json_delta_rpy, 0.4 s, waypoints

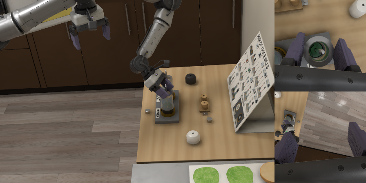R 524 34 1463, 0 0 -100, 0 -100 0, 94. L 308 397 982, 55 45 -70, 64 -77 0, 54. Base. Camera 1762 -337 2127, -76 31 -57, 44 89 -11

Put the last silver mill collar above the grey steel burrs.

{"right": {"position": {"x": -0.3, "y": -0.3, "z": -0.2}}, "left": {"position": {"x": 0.2, "y": 0.0, "z": -0.2}, "rotation": {"roll": -0.2, "pitch": 0.6, "yaw": 0.0}, "grip": 0.83}, "base": {"forward": -0.1, "left": 0.0, "turn_left": 0.0}}
